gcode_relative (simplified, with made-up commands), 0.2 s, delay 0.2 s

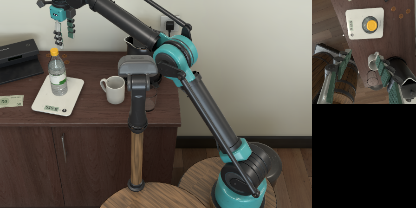R 150 763 339, 0 0 -100, 97 25 0, 60. Camera -731 -391 1516, 54 43 -73, 66 -75 4

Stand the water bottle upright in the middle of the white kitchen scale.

M2
